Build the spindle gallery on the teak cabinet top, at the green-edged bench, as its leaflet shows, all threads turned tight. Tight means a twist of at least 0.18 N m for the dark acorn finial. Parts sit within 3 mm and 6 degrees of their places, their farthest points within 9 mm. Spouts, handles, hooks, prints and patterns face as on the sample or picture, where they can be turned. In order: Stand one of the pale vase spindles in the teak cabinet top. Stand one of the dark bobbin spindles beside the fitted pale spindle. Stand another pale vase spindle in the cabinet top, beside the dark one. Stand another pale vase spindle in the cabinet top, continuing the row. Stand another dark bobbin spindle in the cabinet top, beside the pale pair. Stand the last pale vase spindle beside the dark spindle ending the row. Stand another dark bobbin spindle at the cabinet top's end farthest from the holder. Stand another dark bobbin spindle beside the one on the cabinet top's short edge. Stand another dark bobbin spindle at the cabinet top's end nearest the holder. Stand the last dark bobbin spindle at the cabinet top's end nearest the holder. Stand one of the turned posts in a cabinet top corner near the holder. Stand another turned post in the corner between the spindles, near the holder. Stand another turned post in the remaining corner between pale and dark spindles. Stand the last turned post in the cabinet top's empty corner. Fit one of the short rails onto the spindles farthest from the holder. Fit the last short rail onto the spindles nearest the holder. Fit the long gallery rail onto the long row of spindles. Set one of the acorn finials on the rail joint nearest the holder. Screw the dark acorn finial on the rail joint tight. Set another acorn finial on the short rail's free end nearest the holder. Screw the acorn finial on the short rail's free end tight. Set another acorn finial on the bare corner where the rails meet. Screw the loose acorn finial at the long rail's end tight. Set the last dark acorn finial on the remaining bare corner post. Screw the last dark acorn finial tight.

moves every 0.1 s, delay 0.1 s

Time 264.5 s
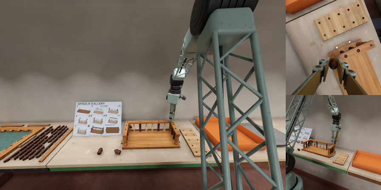C520 R564619428500600500450500414027e553467332 E479520

R499499500500542500500
R499499500500542500500
R499499500500538500513
R499499500500526500500
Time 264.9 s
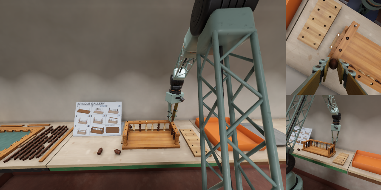C520 R564619428500600500406500465027e553467332 E479520

R499499500500512500500
R500500500500504500500
hold
hold
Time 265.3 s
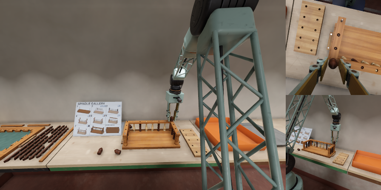C520 R564619428500600500400500490040e553466332 E479520

hold
hold
R500500500500483500500
R500500500500466500500
R500500500500458500500
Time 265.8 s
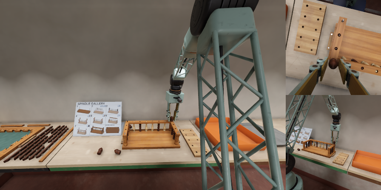C520 R564619428500600500401500488040e553467332 E479520

R500500500500458500500
R500500500500458500500
R500500500500459500500
R500500500500459500500
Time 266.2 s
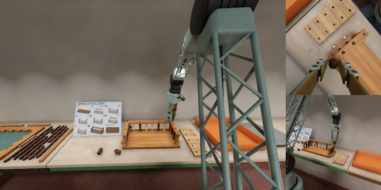C520 R564619428500600500431500428040e553467332 E479520

R500500500500459500500
R500500500500459500500
R500500500500459500500
R500500500500459500500
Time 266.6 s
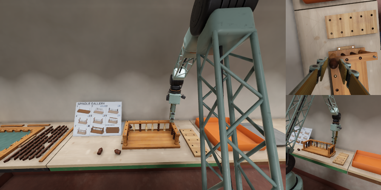C520 R564619428500600500485500401040e553467332 E479520

R500500500500459501500
R500500500500458501500
R500500500500458500500
R500500500500459500500
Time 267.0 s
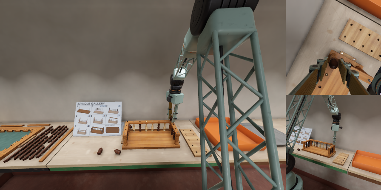C520 R564619428499600500545500411040e553467332 E479520

R500500500500459500500
R501500500500459500500
R500500500500459500500
R500500500500459500500
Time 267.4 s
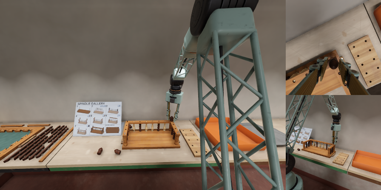C520 R564619428500600500588500452040e553467332 E479520

R500500500500459500500
R500500500500459500500
R500500500500459500500
R500500500500458500500
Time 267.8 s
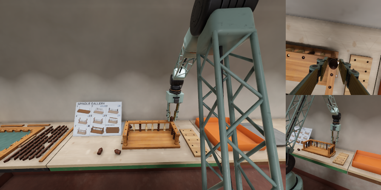C520 R564619428500600499599500512040e553467332 E479520

R500500500501458500500
R500500500500459500500
R500500500500459500500
R500500500500459500500
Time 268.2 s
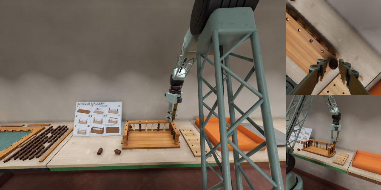C520 R564619428500600500574500567040e553466332 E479520

R500500499500459500500
R500500500500459500500
R500500501500458500500
R500500500500459500500
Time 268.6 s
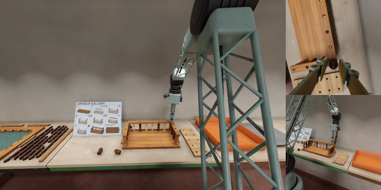C520 R564619428500600500522500597040e553466332 E479520

R500500500500459500500
R500500500500459500500
R500500500500459501500
R500500500500459501500
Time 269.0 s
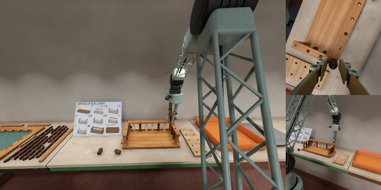C520 R564619428500600500462500593040e553466332 E479520

R500500500500459500500
R500500500500459500500
R500500500500461500460
R500500500500474500500
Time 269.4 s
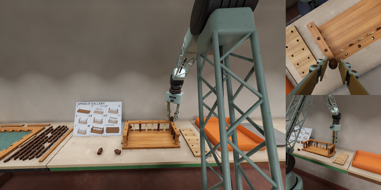C520 R564619428500600500416500554040e553467332 E479520

R499500500500488500500
R500500500
hold
hold
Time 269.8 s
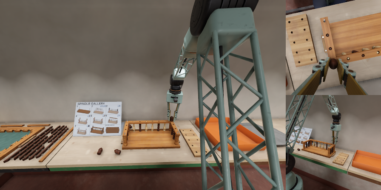C520 R564619428500600500405500531027e553467332 E479520

hold
hold
R499500500500517500500
R499500500500534500500
R499500500500542500500
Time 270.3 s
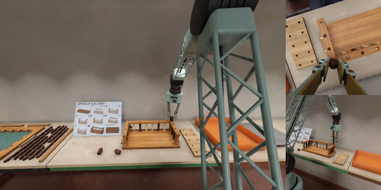C520 R564619428500600500408500539027e553467332 E479520

R499500500500542500500
R499500500500542500500
R499500500500542500500
R499500500500542500500
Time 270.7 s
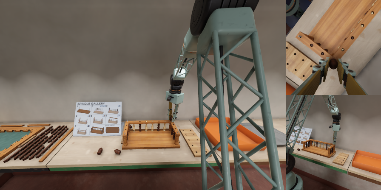C520 R564619428500600500454500589027e553467332 E479520

R499500500500542500500
R499500500500543500500
R499500500500543500500
R499500500500542500500
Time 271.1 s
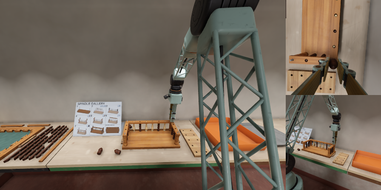C520 R564619428500600500513500599027e553466332 E479520

R499500500500542500500
R499500500500543500500
R499500500500542500500
R499500500499542500500
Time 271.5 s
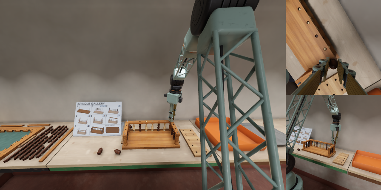C520 R564619428500600500562500578027e553466332 E479520

R499500500499542500500
R499500500500543500500
R499500500500543500500
R499500500500542500500
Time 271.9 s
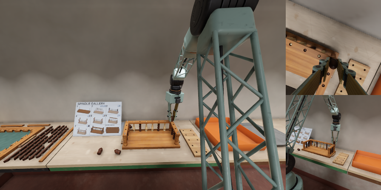C520 R564619428500600500598500521027e553466332 E479520

R499500500500542500500
R499500500500542500500
R499500500500542500500
R499499500500543500500
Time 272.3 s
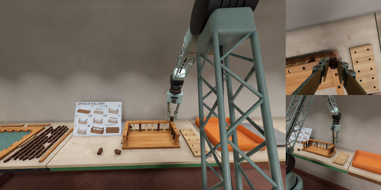C520 R564619428500600500592500461027e553467332 E479520

R499499500500543500500
R499499500500542500500
R499499500500542500500
R499499500500542500500
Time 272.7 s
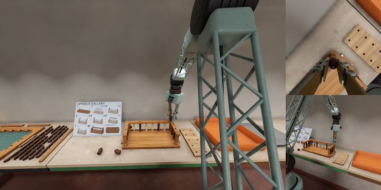C520 R564619428500600500553500415027e553466332 E479520

R499499500500543500500
R499499500500542500500
R499499500500542500500
R499499500500542500500
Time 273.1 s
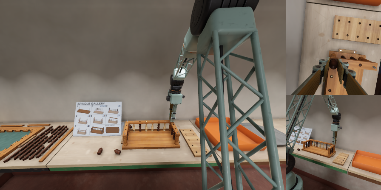C520 R564619428500600500494500400027e553466332 E479520

R499499500500542500500
R499499500500543500500
R499499500500543500500
R499499500500542500500
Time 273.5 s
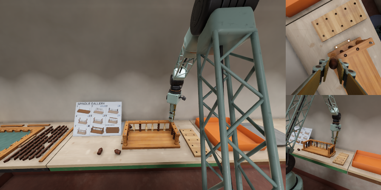C520 R564619428500600500437500422027e553466332 E479520

R499499500500542500500
R499499500500542500500
R499499500500540500513
R499499500500527500500
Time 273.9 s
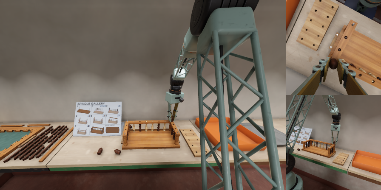C520 R564619428500600500404500471027e553466332 E479520

R499499500500513500500
R499499500500505500500
hold
hold
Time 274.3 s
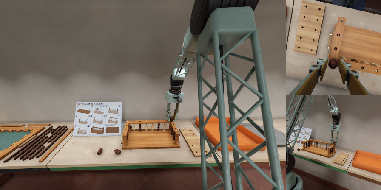C520 R564619428500600500401500490040e553466332 E479520

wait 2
R500500500500483500500
R500500500500466500500
R500500500500459500500
R500500500500458500500
